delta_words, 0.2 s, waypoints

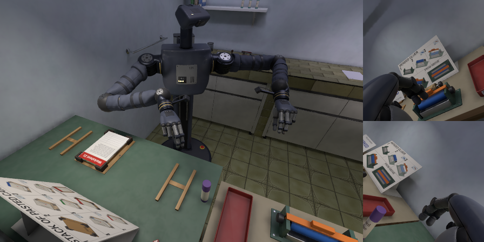R -12 485 489, 15 84 -52, 24 -54 -81, 59, tips 15 10 124, 24 84 125, 7 84 125, -10 40 66, -21 39 59. L 424 483 571, -10 85 -52, 16 53 83, 60, tips 15 -9 125, 24 -84 125, 7 -84 126, -10 -40 66, -21 -39 59. Base. Camera 1506, 0 61 79, 100 -1 0

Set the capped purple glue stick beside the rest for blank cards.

done
